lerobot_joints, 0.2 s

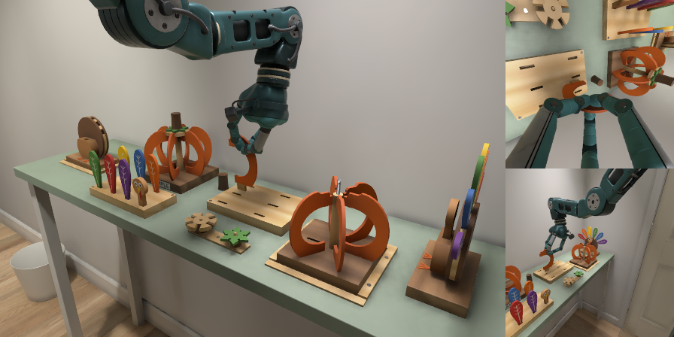R joints 1 32 60 -4 -107 -68, 533 58 139, 5 53 -85, 47 74 49, 0, tips 0 -7 150, 6 3 151, -11 6 153. Torso joints 830. Base. Camera 18 -446 381, 68 63 -37, 68 -73 -1
{"j1.pos": 1.4, "j2.pos": 32.3, "j3.pos": 59.6, "j4.pos": -4.4, "j5.pos": -107.1, "j6.pos": -67.7, "grip.pos": 0, "thumb_x.pos": 0.0, "thumb_y.pos": -6.6, "thumb_z.pos": 149.9, "index_x.pos": 5.5, "index_y.pos": 3.2, "index_z.pos": 150.5, "middle_x.pos": -10.7, "middle_y.pos": 6.2, "middle_z.pos": 152.5, "t1.pos": 830.5, "forward.pos": 0.0, "left.pos": 0.0, "turn_left.pos": 0.0}

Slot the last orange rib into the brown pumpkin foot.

{"j1.pos": 1.3, "j2.pos": 27.0, "j3.pos": 70.7, "j4.pos": -5.6, "j5.pos": -109.1, "j6.pos": -59.6, "grip.pos": 13, "thumb_x.pos": 0.0, "thumb_y.pos": 11.3, "thumb_z.pos": 138.2, "index_x.pos": -18.7, "index_y.pos": -10.3, "index_z.pos": 130.5, "middle_x.pos": 18.8, "middle_y.pos": -10.5, "middle_z.pos": 129.8, "t1.pos": 830.5, "forward.pos": -0.1, "left.pos": 0.0, "turn_left.pos": 0.0}
